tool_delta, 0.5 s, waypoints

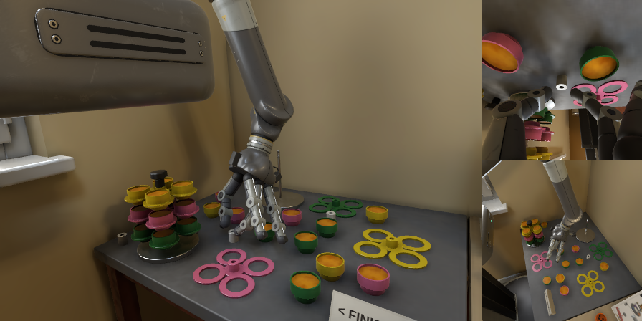R -38 279 611, -40 87 -31, 61 0 -79, 32, tips 0 -29 176, 30 124 158, 0 26 178, -30 123 158. Camera 324, -2 22 98, 100 8 0

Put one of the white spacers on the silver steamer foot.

R510499516500500500499t500500500i500501499m500500500r500502498
